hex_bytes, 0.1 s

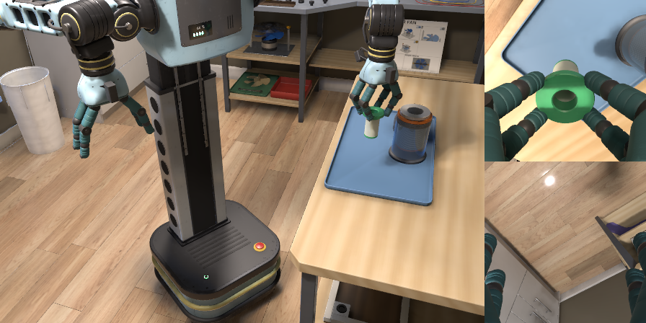R -265 461 767, 0 100 0, 81 0 58, 112, tips 19 -66 131, 19 66 131, -19 66 131, -19 -66 131. L 296 565 1011, 0 100 -1, 92 1 39, 31, tips 20 23 129, 19 -25 130, -19 -24 130, -19 24 130. Base. Camera 752, -2 57 82, 100 4 0

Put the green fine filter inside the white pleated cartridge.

8028067FD8008008000008008008008008008008008008008008008007FF9537D180880075DD9C800800800800800800800800800800800800800800800
